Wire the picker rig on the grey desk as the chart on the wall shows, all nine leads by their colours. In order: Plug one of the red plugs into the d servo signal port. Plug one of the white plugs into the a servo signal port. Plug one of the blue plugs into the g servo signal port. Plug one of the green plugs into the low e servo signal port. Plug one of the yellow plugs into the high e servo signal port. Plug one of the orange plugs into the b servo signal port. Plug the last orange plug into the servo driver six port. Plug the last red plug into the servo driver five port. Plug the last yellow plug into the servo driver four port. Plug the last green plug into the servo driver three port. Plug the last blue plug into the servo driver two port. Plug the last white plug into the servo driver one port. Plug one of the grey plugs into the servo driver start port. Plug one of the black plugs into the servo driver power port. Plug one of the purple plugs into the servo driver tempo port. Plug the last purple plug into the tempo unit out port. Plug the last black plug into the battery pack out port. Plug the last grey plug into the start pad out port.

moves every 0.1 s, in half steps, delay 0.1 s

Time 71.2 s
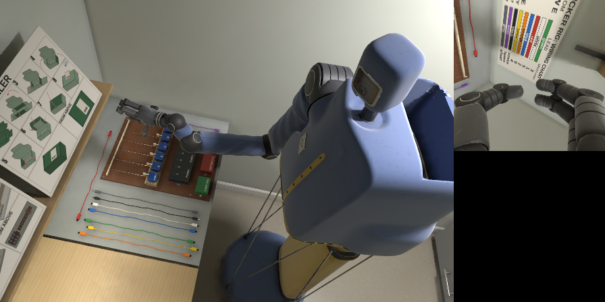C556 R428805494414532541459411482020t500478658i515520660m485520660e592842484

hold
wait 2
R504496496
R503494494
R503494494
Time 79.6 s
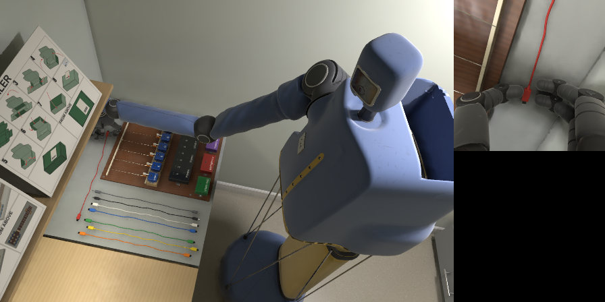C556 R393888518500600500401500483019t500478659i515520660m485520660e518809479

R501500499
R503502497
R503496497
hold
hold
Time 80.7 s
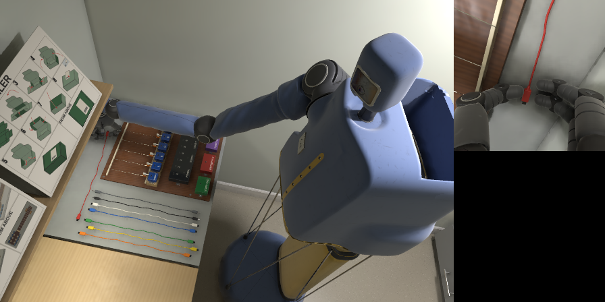C556 R393888518500600500401500483017t500480659i515520660m485520660e518809479

Rt500503500i500495500m500495500
Rt500503500i500495500m500495500
Rt500498500i500495500m500499500
R503500497i500495500m500501500
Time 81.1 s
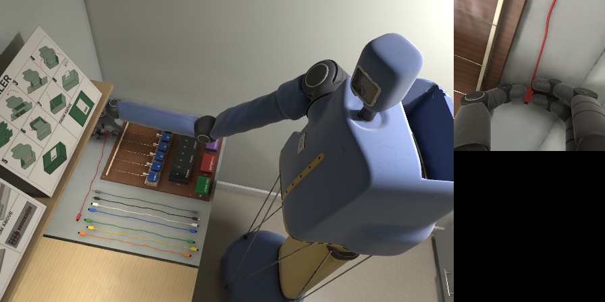C556 R393888518500600500401500483007t500484659i515513660m485514660e518809479

Ri500494500
Ri500495500
Ri500495500
R504498498t500503499i500499499m500499499
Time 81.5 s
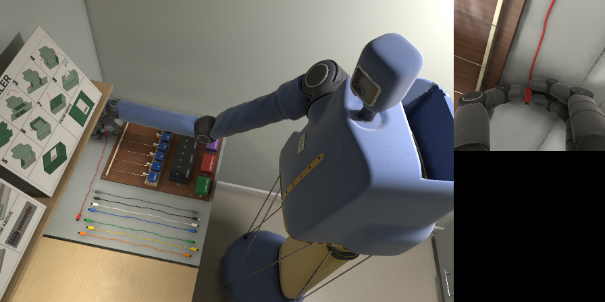C556 R393888518500600500401500483007t500481659i515508660m485514660e518809479

R504492498t500505498i500498498m500497499
R501486499t500507497i500497497m500495498
R501478499i500497498
R501474499i500496498
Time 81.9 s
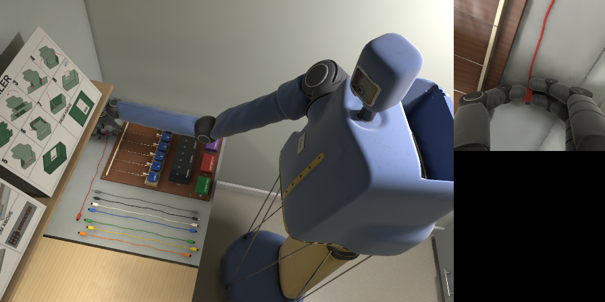C556 R393887518500600500401500483005t500484658i515508660m485514660e519810479

R503474497
R501482499
hold
hold
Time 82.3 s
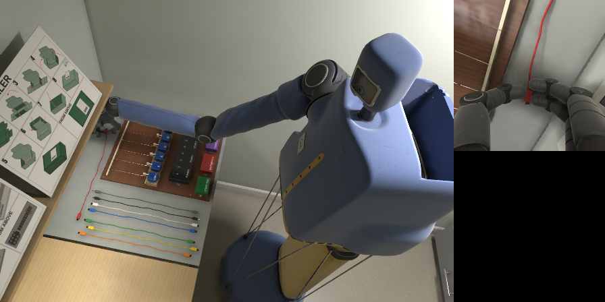C556 R393883518500600500401500483005t500484658i515508660m485514660e519810479

hold
R504474498502506510500
R506450497504512522500
R510424498504518531500
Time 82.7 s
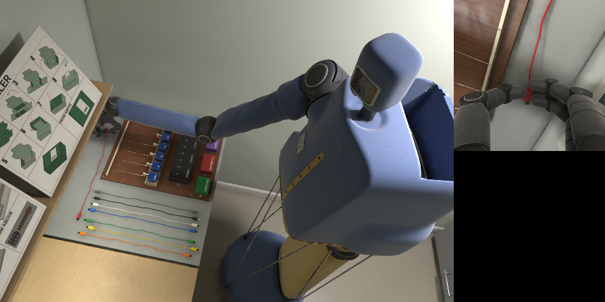C556 R393880518495600501401495486005t500484658i515508660m485513660e524815477

R510406501503526535500
R508392500499532540500
R507388498496538540500
R507394498492542536500
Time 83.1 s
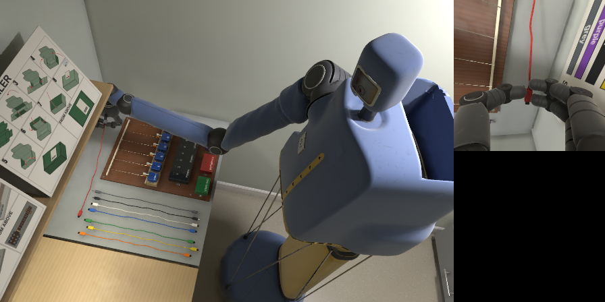C556 R394860518469595504405469505005t500484658i515508660m485513660e536824469

R507404498487544532500
R506412497484546529500
R506416497481546526500
R506416497478546526500
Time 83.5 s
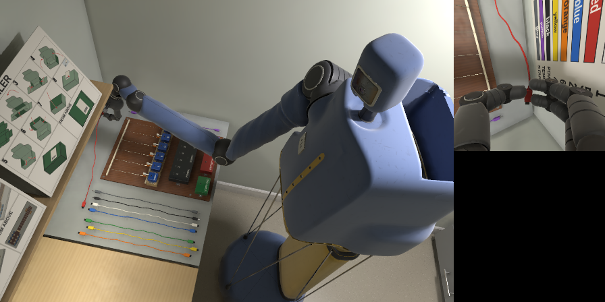C556 R395841518450586508421451538005t500484658i515508660m485513660e539827459

R506414497477546525500
R505414494475544524500
R504412496473544524500
R503412494468542522500
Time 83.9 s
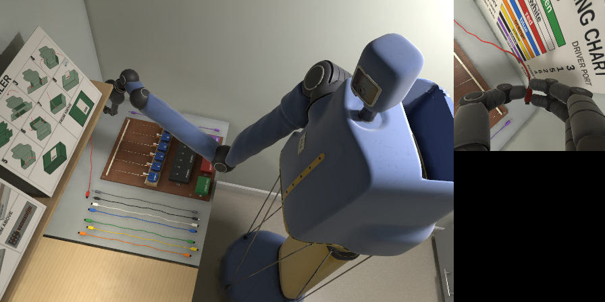C556 R396823518438578511449449570005t500484658i515508660m485513660e536825450

R503412494470540521500
R502414491471536520500
R504422493472532518500e465474473
R504426493474528517500
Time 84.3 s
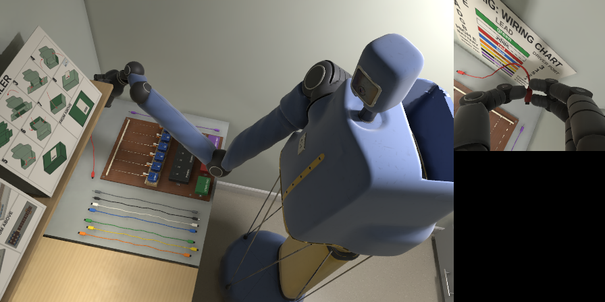C556 R396805517430570512479462590005t500484658i515508660m485513660e530821443

R504434493478524515500
R501440493481520512500
R501444493482516511500
R503450494485514511500
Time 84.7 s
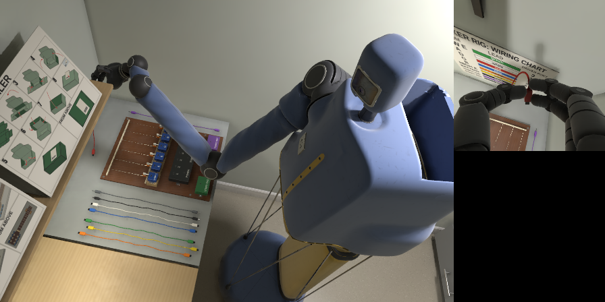C556 R396792516425564513498477597004t500484658i515508660m485513660e525817440

R504454493486512509500
R502458491489510509500
R503464494490510507500
R501468493492508506500
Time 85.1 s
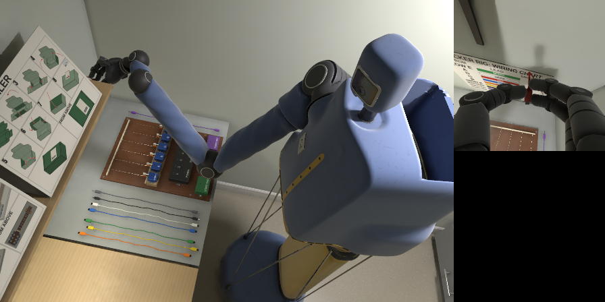C556 R396783515421560514507487599004t500484658i515508660m485513660e522814437

R503470494492506506500
R503476494493504505500
R501480493496502504500
R501486496499502501500
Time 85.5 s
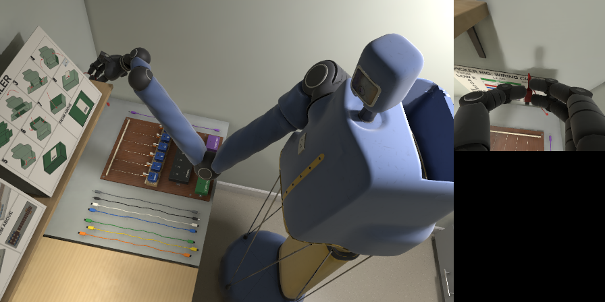C556 R396778515420558514512493599004t500484658i515508660m485513660e520812435

R503488494499502501500
hold
hold
hold
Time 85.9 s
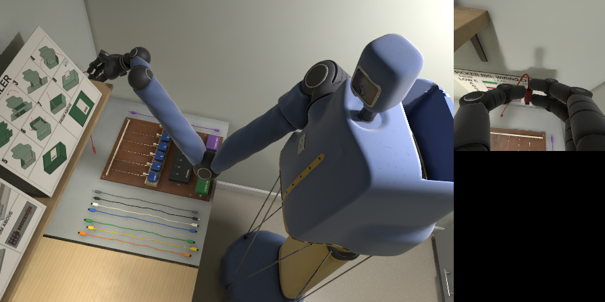C556 R396777514419557514513494599004t500484658i515508660m485513660e520812436

hold
hold
R504494498
hold
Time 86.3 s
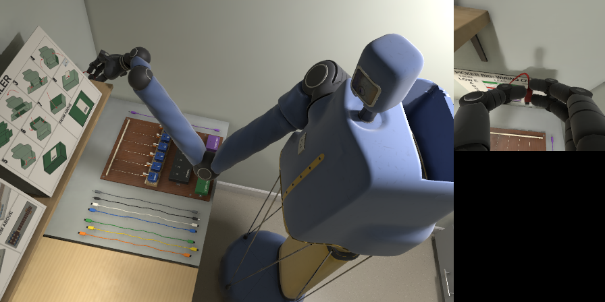C556 R396777514419557514513494599004t500484658i515508660m485513660e520812436

hold
hold
hold
hold
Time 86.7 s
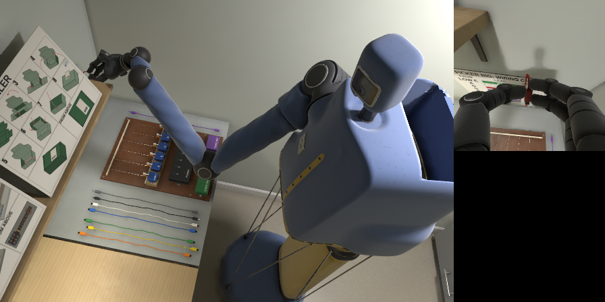C556 R396777514419557514513494599004t500484658i515508660m485513660e520812436

hold
hold
hold
hold
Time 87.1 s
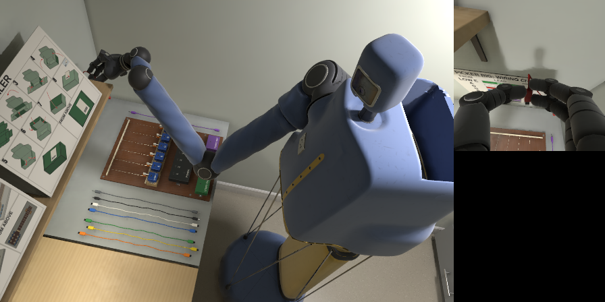C556 R396777514419557514513494599004t500484658i515508660m485513660e520812436

hold
hold
hold
hold
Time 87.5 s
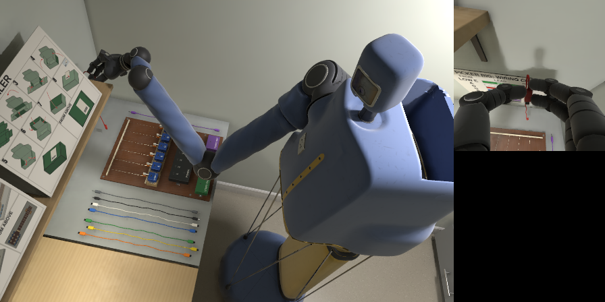C556 R396777514419557514513494599004t500484658i515508660m485513660e520812436

hold
hold
hold
hold
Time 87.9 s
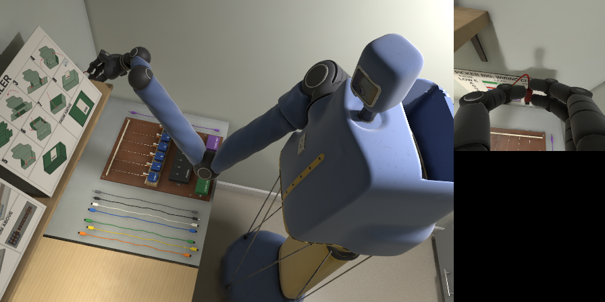C556 R396777514419557514513494599004t500484658i515508660m485513660e520812436

hold
hold
hold
hold
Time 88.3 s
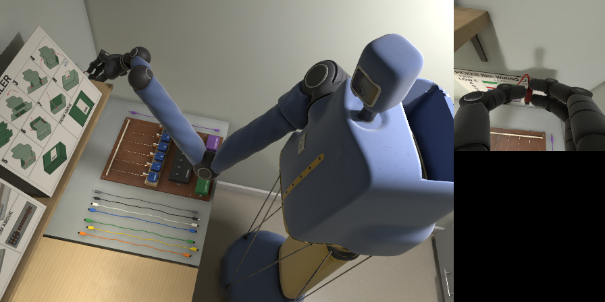C556 R396777514419557514513494599004t500484658i515508660m485513660e520812436

hold
hold
hold
hold
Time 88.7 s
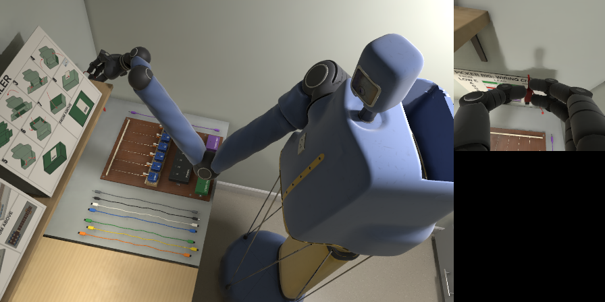C556 R396777514419557514513494599004t500484658i515508660m485513660e520812436

hold
hold
hold
hold
